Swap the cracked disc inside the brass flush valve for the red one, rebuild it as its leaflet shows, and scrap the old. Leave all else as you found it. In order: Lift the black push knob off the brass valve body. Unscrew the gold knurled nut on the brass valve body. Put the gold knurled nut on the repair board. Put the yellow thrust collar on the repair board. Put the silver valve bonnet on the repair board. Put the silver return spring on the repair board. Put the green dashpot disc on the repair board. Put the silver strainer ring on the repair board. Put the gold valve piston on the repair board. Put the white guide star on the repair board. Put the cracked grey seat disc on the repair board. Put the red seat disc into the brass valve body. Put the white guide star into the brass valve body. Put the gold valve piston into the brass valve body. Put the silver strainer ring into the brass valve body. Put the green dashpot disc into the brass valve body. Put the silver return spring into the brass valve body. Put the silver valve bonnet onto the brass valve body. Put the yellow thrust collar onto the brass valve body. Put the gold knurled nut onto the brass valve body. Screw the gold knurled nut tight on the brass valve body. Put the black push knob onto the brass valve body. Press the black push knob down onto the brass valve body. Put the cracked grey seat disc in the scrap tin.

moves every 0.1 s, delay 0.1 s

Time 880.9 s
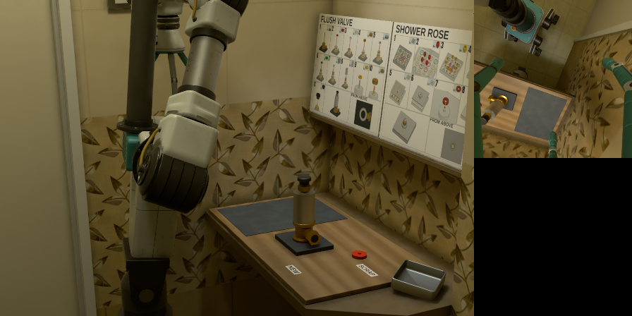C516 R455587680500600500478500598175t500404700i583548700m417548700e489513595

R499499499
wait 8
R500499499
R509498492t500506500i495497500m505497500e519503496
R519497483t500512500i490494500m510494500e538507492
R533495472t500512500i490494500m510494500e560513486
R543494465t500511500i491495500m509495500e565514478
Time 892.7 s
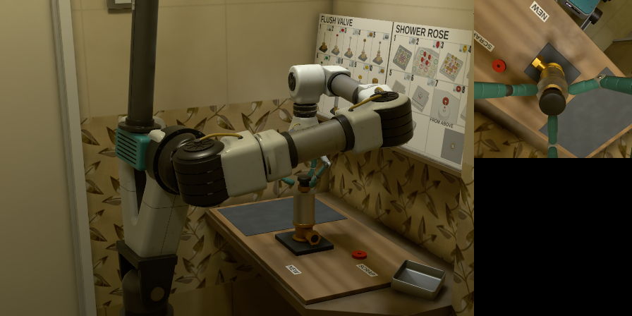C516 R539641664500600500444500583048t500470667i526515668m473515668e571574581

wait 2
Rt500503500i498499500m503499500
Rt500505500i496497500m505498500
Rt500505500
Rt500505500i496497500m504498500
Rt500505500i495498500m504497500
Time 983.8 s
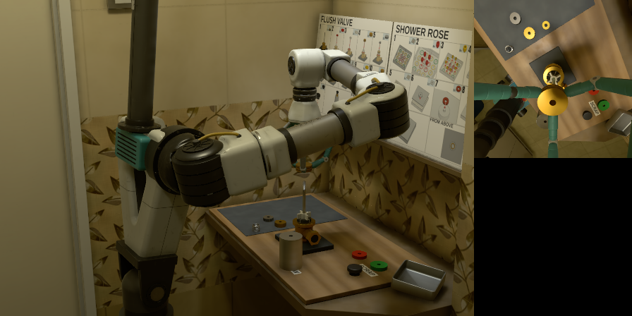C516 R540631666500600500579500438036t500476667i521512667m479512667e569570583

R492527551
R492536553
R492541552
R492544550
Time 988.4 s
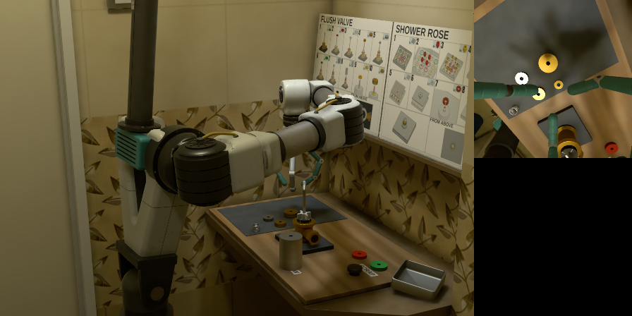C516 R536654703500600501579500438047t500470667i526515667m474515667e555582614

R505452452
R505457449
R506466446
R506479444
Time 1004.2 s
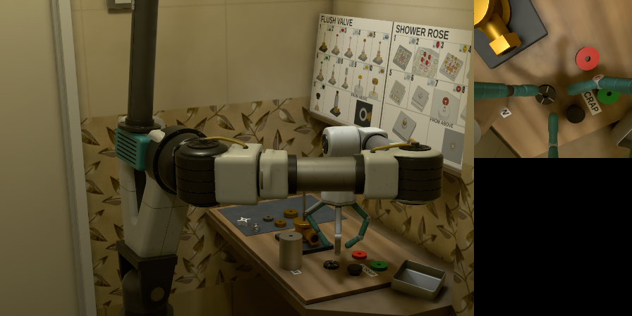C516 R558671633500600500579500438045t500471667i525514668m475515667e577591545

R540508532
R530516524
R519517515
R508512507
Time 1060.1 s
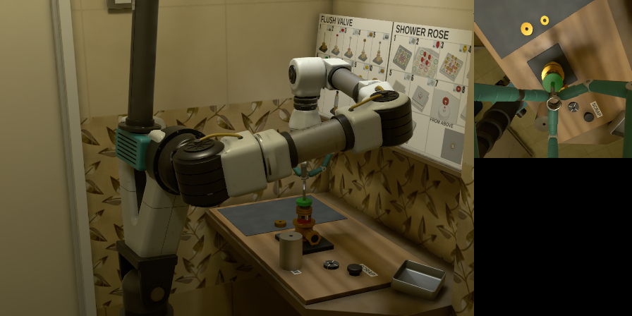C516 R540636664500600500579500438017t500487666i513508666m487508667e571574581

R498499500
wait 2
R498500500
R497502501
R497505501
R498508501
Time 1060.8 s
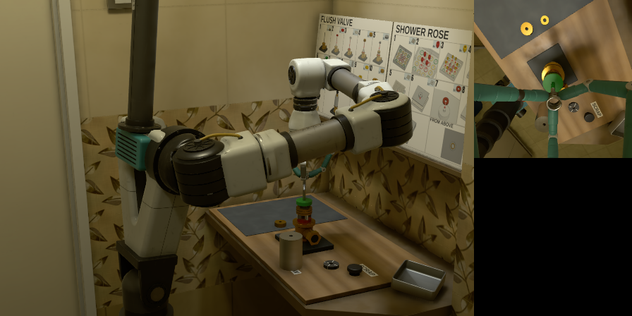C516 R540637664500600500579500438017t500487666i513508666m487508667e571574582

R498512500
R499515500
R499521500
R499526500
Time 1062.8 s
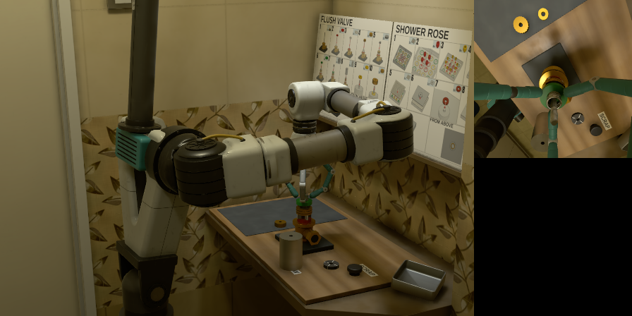C516 R539651664500600500579500438035t500476667i521512667m479512667e572581582

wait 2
R499491500
R498483499t500497500i503502500m497501500
R497472495t500491508i508504508m492504507e499484496
R495468488t500486522i512507522m488507522
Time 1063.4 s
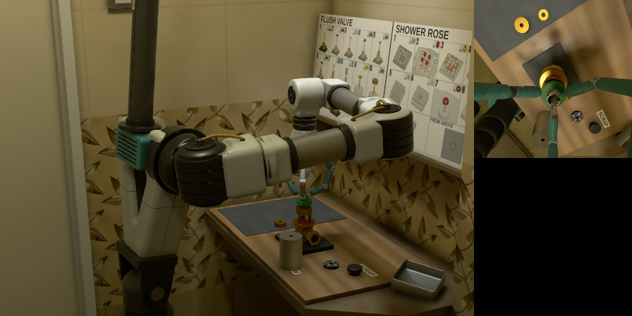C516 R539648664500600500579500438039t500474667i522513667m477513668e572580582

R491475472t500491523i506504522m494504522
R486488456i506503517m494504517
R483503444t500498507m498501507
R482514440t500497503
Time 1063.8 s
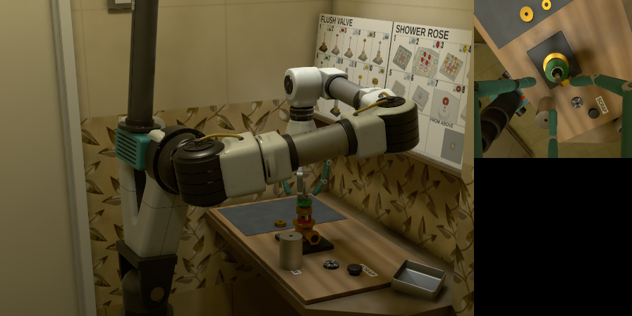C516 R536641654500600501579500438065t500463692i534520693m466520693e573576576

R482522442
R483525447
R486524459
R490519472
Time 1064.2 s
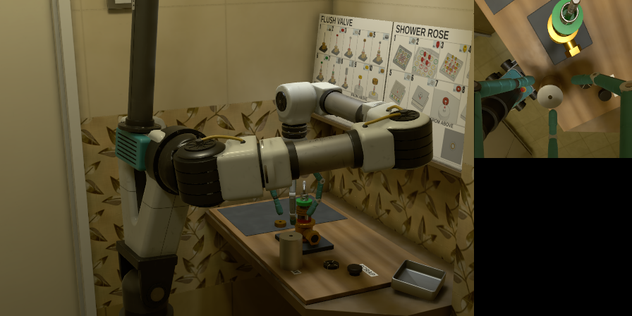C516 R530648636500600501579500438068t500460694i535520694m465520694e576579561

R494512485
hold
hold
hold
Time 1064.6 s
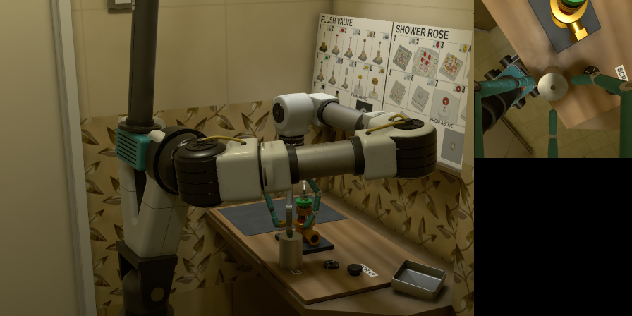C516 R529652630500600501579500438068t500460694i535520694m465520694e576582556

hold
R499506501e500501497
R499514501
R499526501
R499535500
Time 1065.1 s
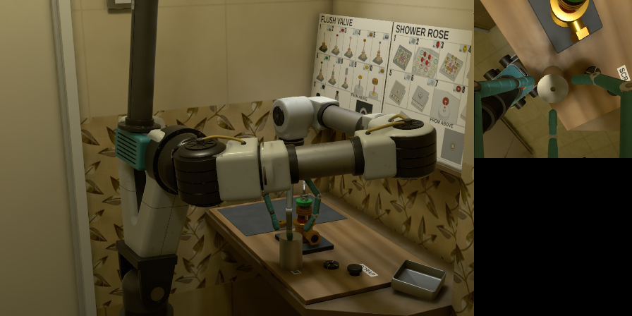C516 R529655630500600500579500438068t500460694i535520694m465520694e576583556

R499534500
R498528500
R498518500
R498512500
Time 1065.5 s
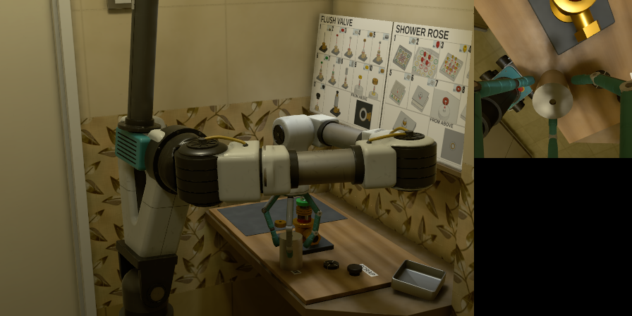C516 R528666630500600500579500438068t500460694i535520694m465520694e577589556

R499506500
R499504500
hold
hold
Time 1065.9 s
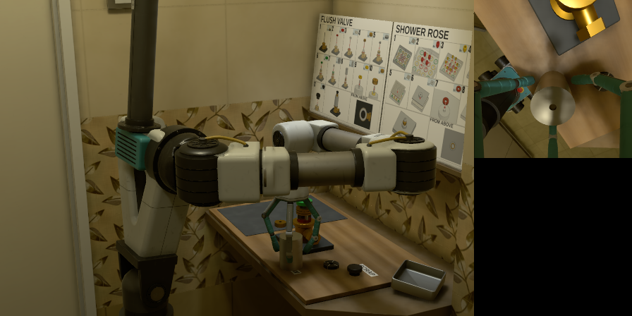C516 R529669630500600500579500438068t500460694i535520694m465520694e577590556

hold
Rt500505487i495498487m505498487
hold
Rt500504487i496498487m503498487
Rt500504487i497498487m503498487
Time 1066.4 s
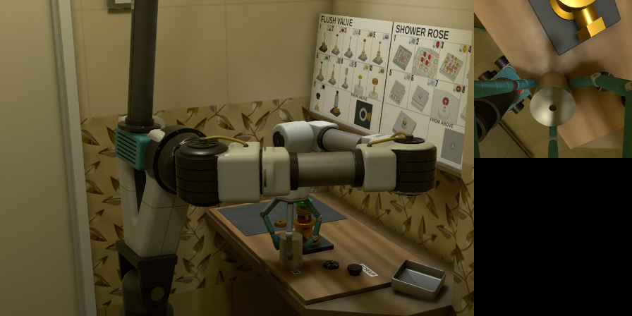C516 R529669630500600500579500438057t500464683i530518684m470518684e577591556

Rt500505487i497498487m503498487
Rt500504493i501500500m504498490
Rt500503502i497498502m503498502
Rt500507502i489494500m508495503
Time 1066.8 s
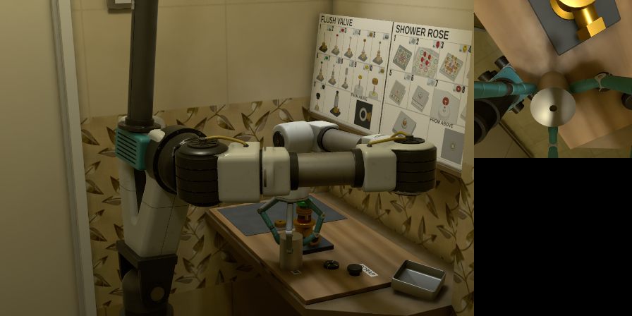C516 R529669630500600500579500438053t500467670i528517671m472516670e577591556

Rt500512499i482490493m513492500
Rt500513496m515491496
R499495501i483490493
R499488501
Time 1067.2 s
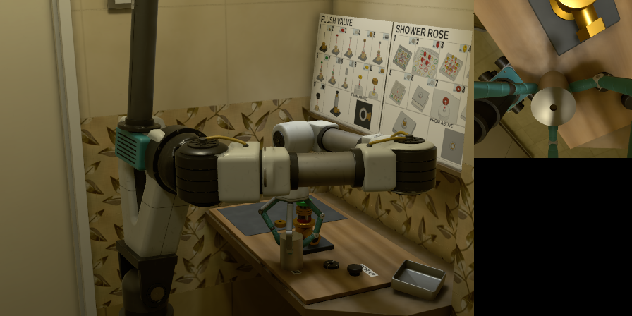C516 R529669630500600500579500438050t500469673i528517675m474516674e577591556

R500474506
R502459513m515492495
R504445520e497472512
R506439526e496467515
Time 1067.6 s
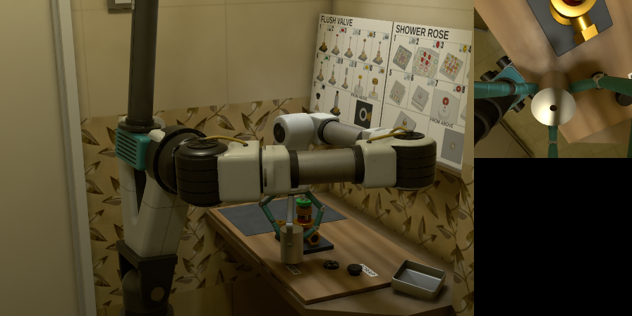C516 R529662632500600500579500438050t500469673i527517675m473515675e577587557

R507436530e494466519
R507436532e492468522
R508437535e491468522
R509438537
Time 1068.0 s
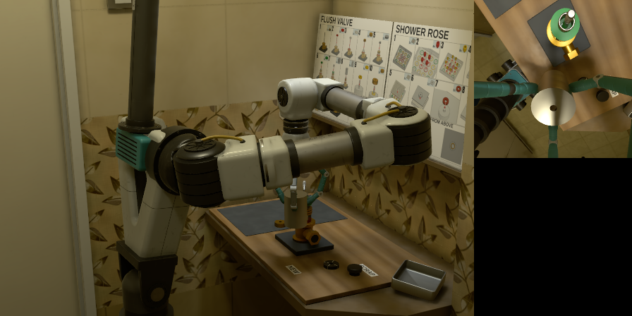C516 R532642641500600500579500438050t500469673i527517675m473516675e575576564

R510443539t500511497i483489493m516492494
R510449541
R510465539
R509486535
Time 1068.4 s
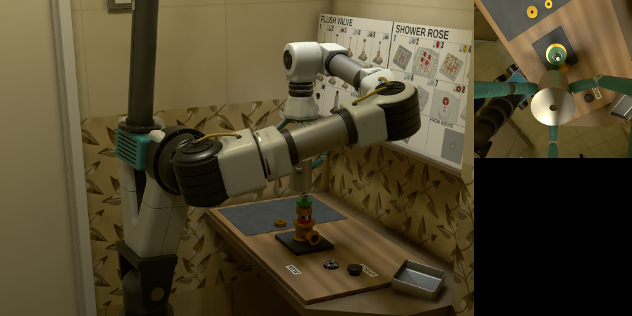C516 R536623653500600500579500438050t500469674i527516675m474516675e571567574

R506511527
R504534517
R501542509
R500539503
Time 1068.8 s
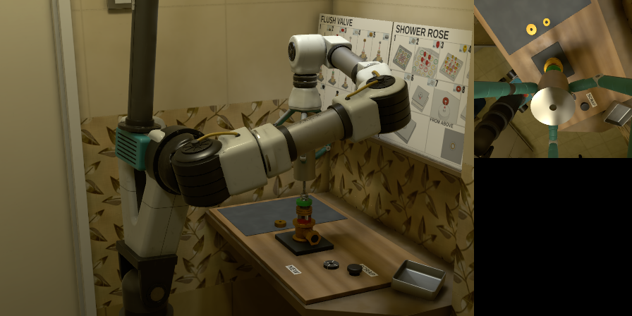C516 R539624663500600500579500438050t500469674i528516675m474516675e569567581

R499526501
R498513500
R498505500
hold
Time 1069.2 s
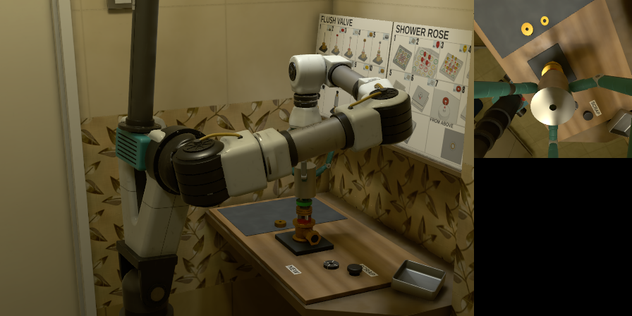C516 R540635664500600500579500438050t500469674i528516675m474516675e571573581

hold
hold
R498499500498500501500
R498502500497500503500
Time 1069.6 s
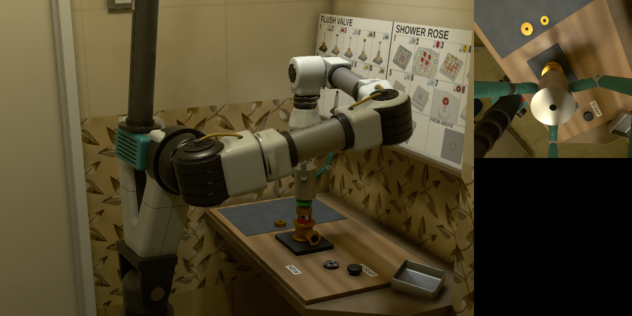C516 R540635664500600500579500438050t500469674i528516675m474516675e571573581

R498510500
R499518500
R499520500
R498518500
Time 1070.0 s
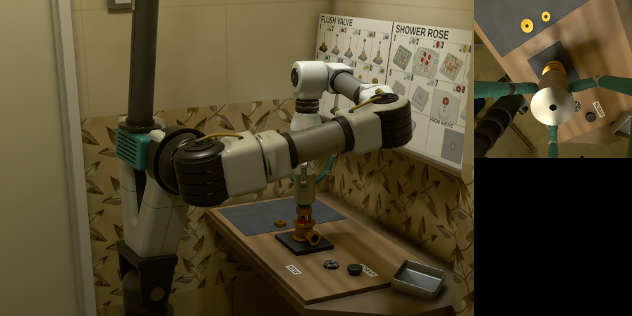C516 R540638664497600498579501438050t500469674i528516675m474516675e571575582

R498514500
R498512500
R499512500
R499514500
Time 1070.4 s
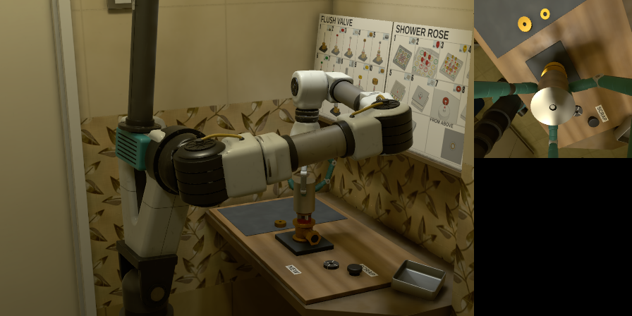C516 R539645664497600498579501438050t500469674i528516675m474516675e572578582

R499514500
R498513500
R498510500
R498507501i482490492m516493494
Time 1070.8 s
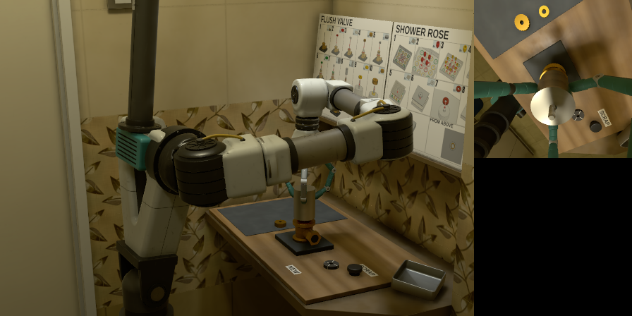C516 R539650664497600498579501438050t500469674i528516675m474516675e572581582

R499505501
R499503501t500508497i487492494m512495495
Rt500503500i495497499m504498499
Rt500499502i500500502m500500502
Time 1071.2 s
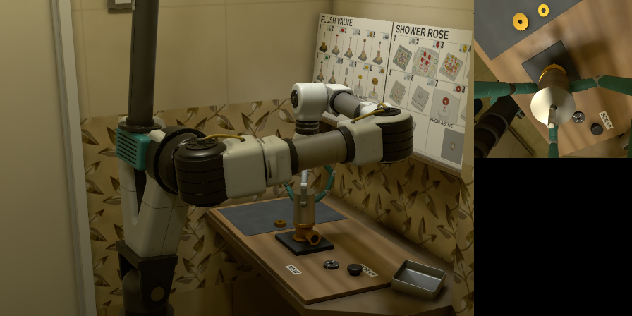C516 R539652664497600498579501438050t500469674i528516675m474516675e572582582

Rt500499505i501501505m499500505
Rt500498507i501501507m499500507
Rt500498508i501501508m498501508
Rt500496513i503502512m496502512
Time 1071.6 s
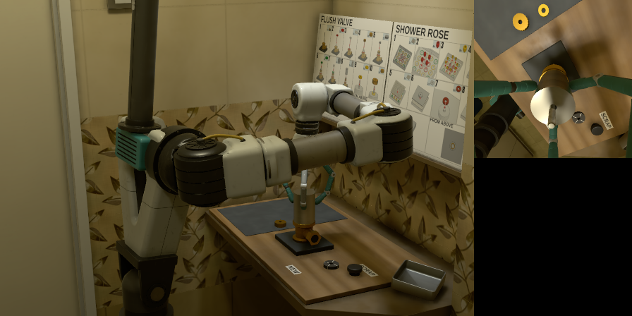C516 R540652664497600498579501438055t500466681i530518682m472517681e572582582

Rt500496510i503501509m496502509
Rt500497505i502501505m497501505
hold
Rt500499500
Rm499501500
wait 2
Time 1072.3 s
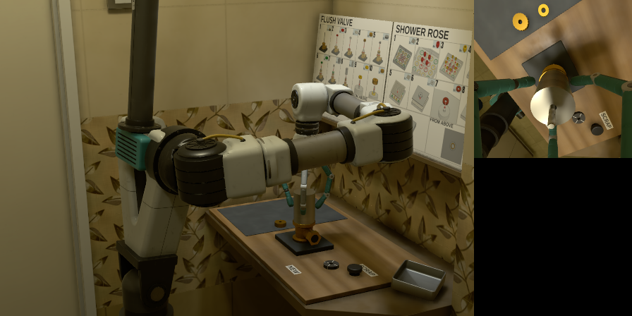C516 R540652664497600498579501438065t500461692i534520692m466520691e572582582

R498492500
R498482500e499489499
R498467500
R499455501t500503493i498499493m502499493
R498447505t500508478i493496478m507496478
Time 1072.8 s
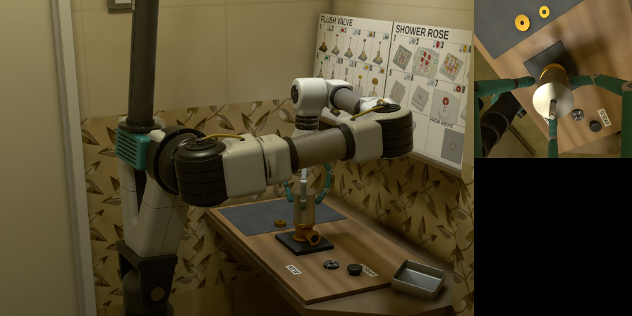C516 R539647664497600498579501438066t500461692i534520692m466520691e572579582

R498447512t500511477i491494477m510494477
R497459525500500499500t500510485i492495485m508495485
R497476538t500502499i499499499m502499499
R496499549t500503499i498499499m502499499
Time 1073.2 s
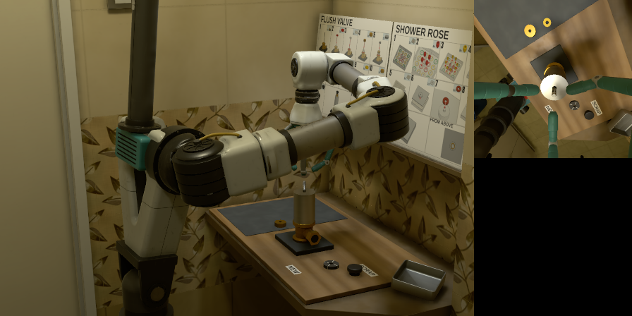C516 R540631667497600498579501438042t500473668i523513668m477514668e569571585

R496517554501500499500t500505497i494497497m505497497
R496533552t500503498i498499498m502499498
R496542548502500498500
R497549542
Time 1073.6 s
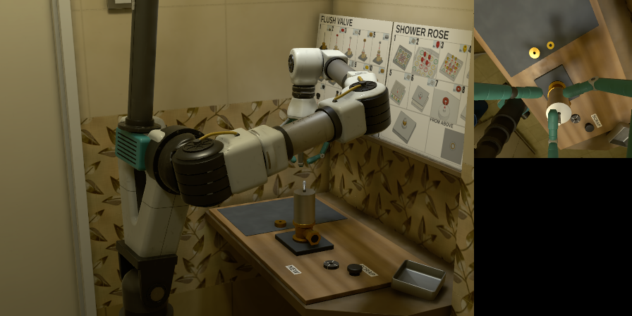C516 R539634684498600498579500438032t500477666i519511667m481511666e563572600

R497553536
R497558528502500499500
R498561520
R498560512
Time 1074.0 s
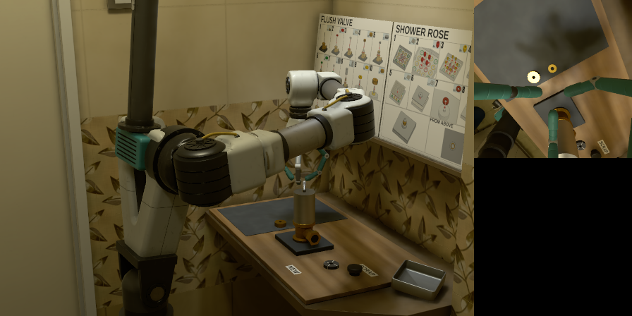C516 R539651697499600499579500438036t500476667i521512668m479512667e558581610

R498557505501500499500
R498546502
R498533500
R499518500
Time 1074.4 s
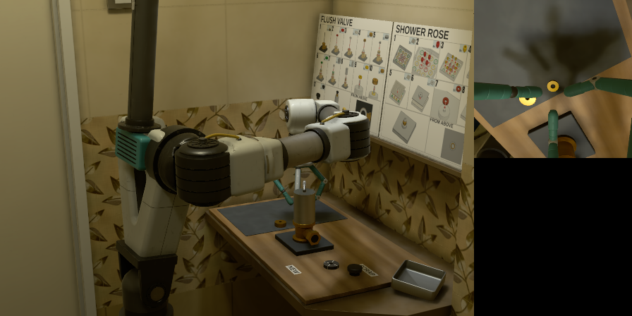C516 R539671700500600499579500438036t500476667i521512668m479512667e557592613

hold
hold
hold
hold
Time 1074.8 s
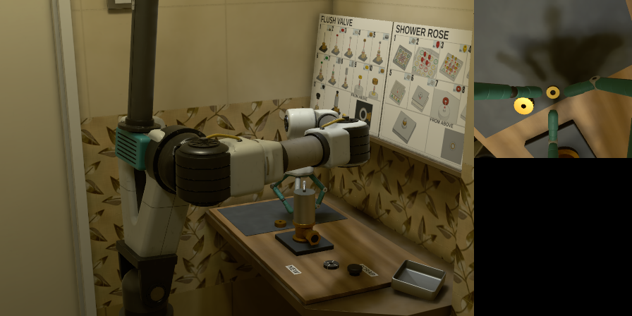C516 R539675700500600500579500438036t500476667i521512668m479512667e557594613

R498505500
R498510500
R499513500
R499512500
R499509500
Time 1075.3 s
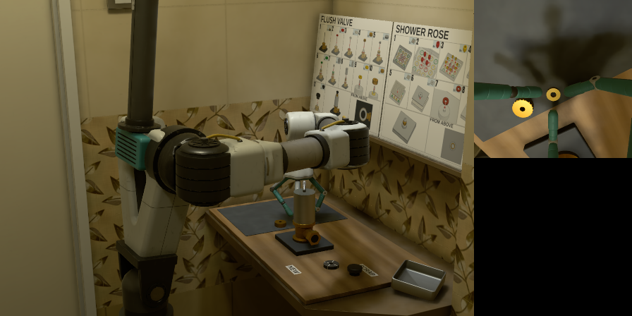C516 R539678700500600500579500438036t500476667i521512668m479512667e556596613

R499506500
R499504500
hold
R499501500
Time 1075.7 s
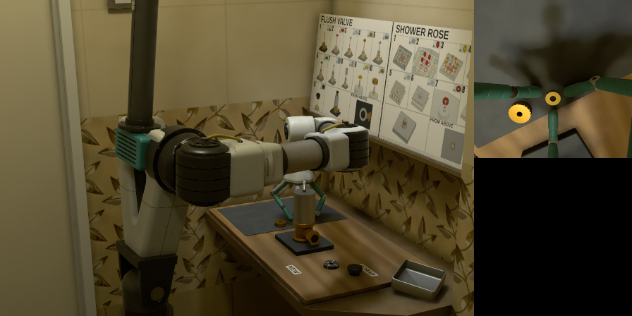C516 R539681700500600500579500438036t500476667i521512668m479512667e556597613

hold
Rt500505500i496497500m504497500
hold
Rt500505500i495498500m504498500
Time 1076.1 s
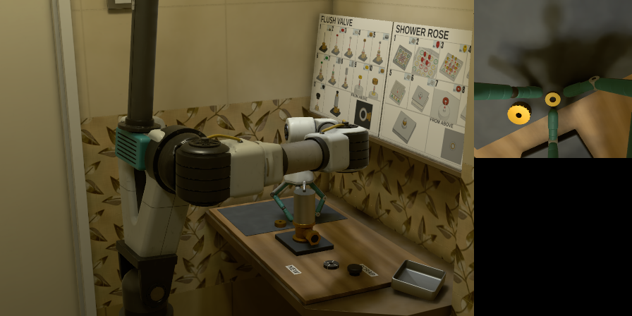C516 R539682700500600500579500438031t500479667i519511668m481511667e556597613

Rt500505500i495498500m504498500
Rt500505500i495498500m504498500
Rt500505500i496497500m504498500
Rt500501500i496497500m504498500
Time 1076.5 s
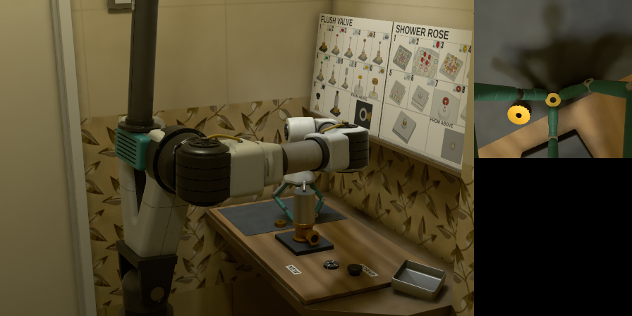C516 R539682700500600500579500438019t500485667i514508668m486508667e556597613

Rt500502499i498498498m502499499
Rt500504497i495497496m504497497
Rt500507495i492496494m507495495
R498496500i493496496
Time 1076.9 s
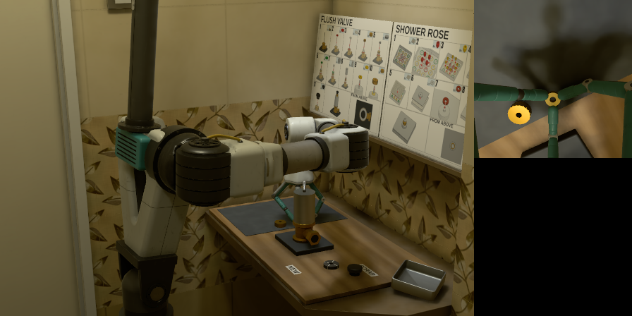C516 R539681700500600500579500438017t500486667i512507667m487508667e556597613

R498489500t500505498m507496497
R499477498
R499461494
R500450488
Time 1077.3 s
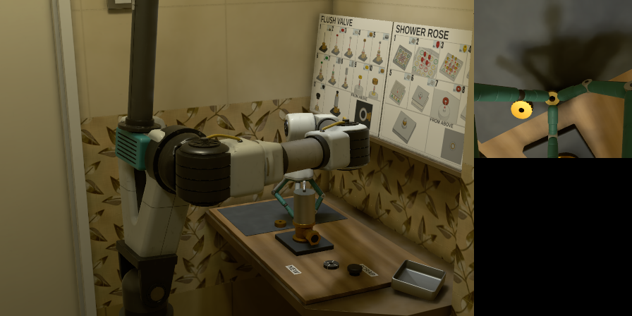C516 R539677699500600500579500438015t500487666i512507666m487507667e557596613

R500443480
R500441473
R500442467e516466473
R500444462
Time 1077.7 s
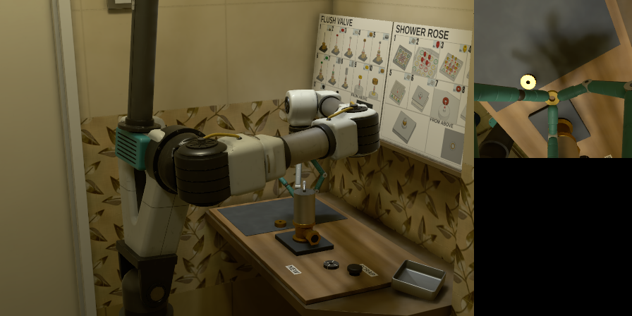C516 R539659693500600500579500438015t500487666i512507666m487507667e561586607

R501447458
R501451455
R501455452
R501463454
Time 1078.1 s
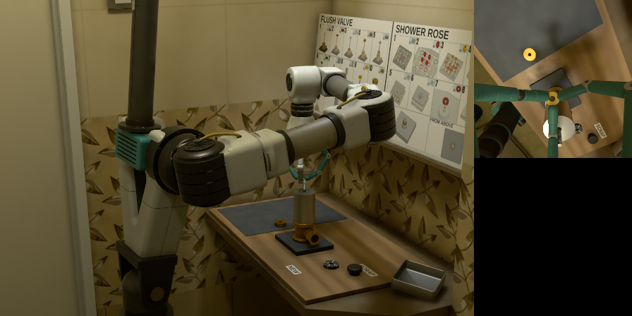C516 R540642679500600501579500438015t500487666i512507666m487507667e566576595

R501473458
R500487469
R499500481
R499507491
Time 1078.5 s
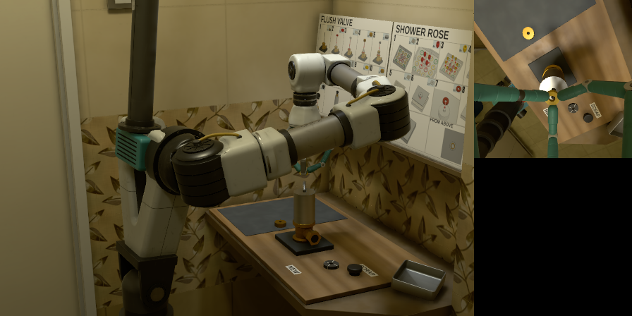C516 R540634666500600501579500438015t500487666i512507666m487507667e570571583

hold
hold
hold
hold
R499501500
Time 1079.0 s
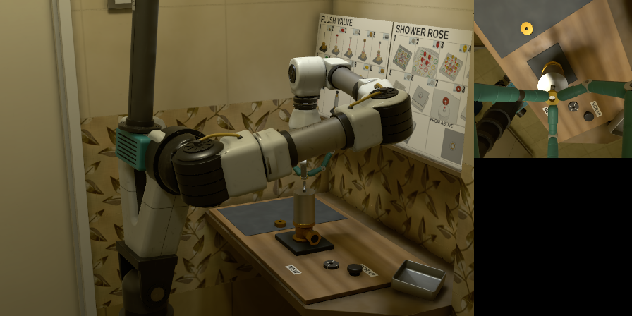C516 R540636664500600500579500438015t500487666i512507666m487507667e571572581

R499503500
R499506500
R499508500
R499511500
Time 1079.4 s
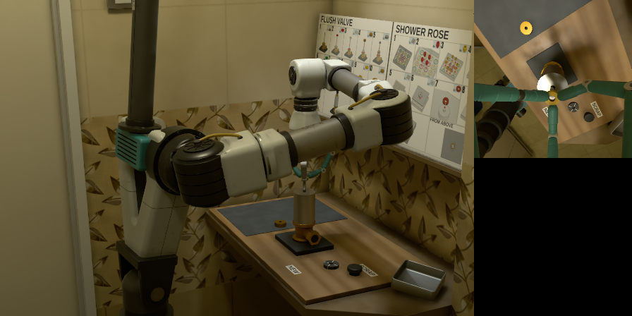C516 R540637664500600500579500438015t500487666i512507666m487507667e571573581

R499513500
R499514501
R499514501
R499511501
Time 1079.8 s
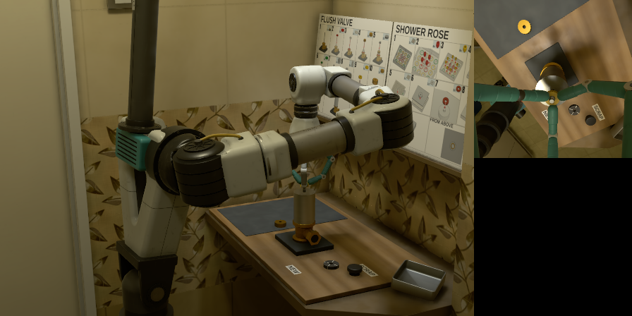C516 R540642664500600500579500438015t500487666i512507666m487507667e571575581

R498507500
R498504500
Rt500504498i495497498m505497498
R499501500t500501499i498499499m502499499
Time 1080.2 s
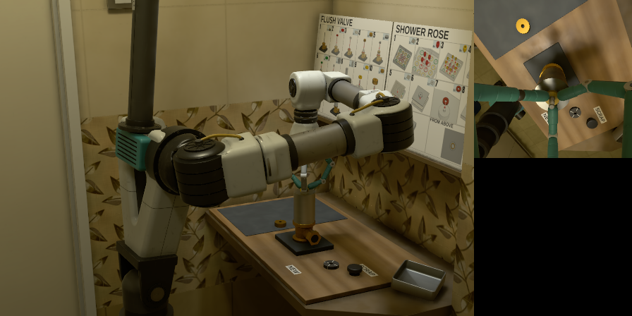C516 R540645664500600500579500438015t500487666i512507666m487507667e572577581

Rt500499500i501500500m499500500
Rt500498500i501501500m499501500
Rt500498500i502501500m498501500
Rt500496500i503502500m497502500
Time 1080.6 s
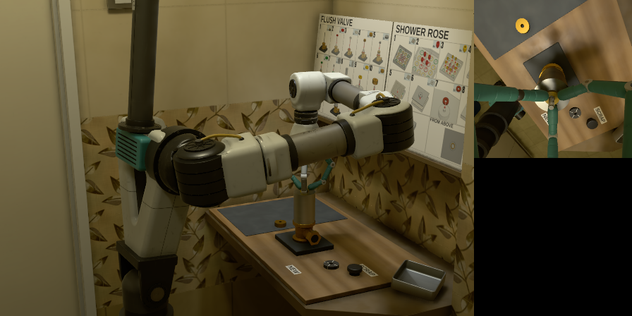C516 R540645664500600500579500438017t500486666i513507667m487508667e572577581

Rt500493501i506503500m494503500
Rt500492501i507504500m494504500
Rt500494501
Ri503502501
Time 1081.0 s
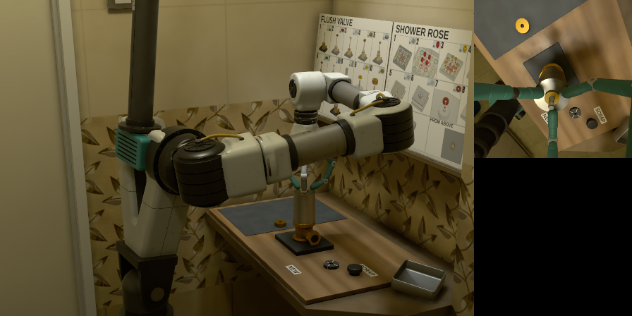C516 R540645664500600500579500438032t500478667i519511667m481511667e572577581

hold
hold
R498492501t500496500i503501500m497502500
R498484501
R496474505i502501500
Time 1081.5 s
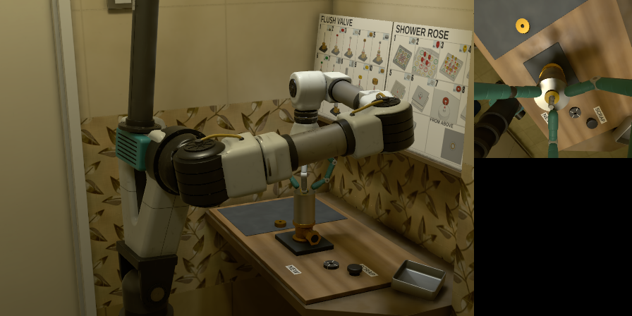C516 R540644664500600500579500438039t500474667i523513668m478513667e572577581

R493471511
R488481522
R483497532
R480517539
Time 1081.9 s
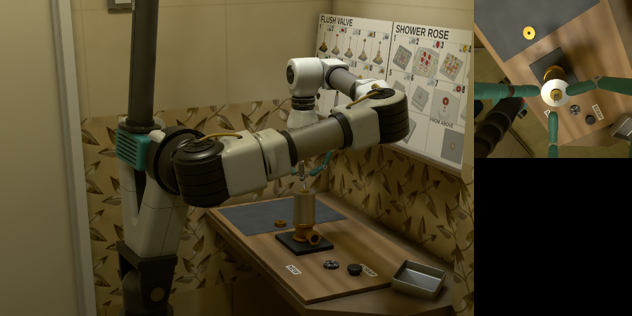C516 R538636668500600500579500438042t500472667i524513668m477514667e570573584

R479532542
R479543541
R480548539
R482552536
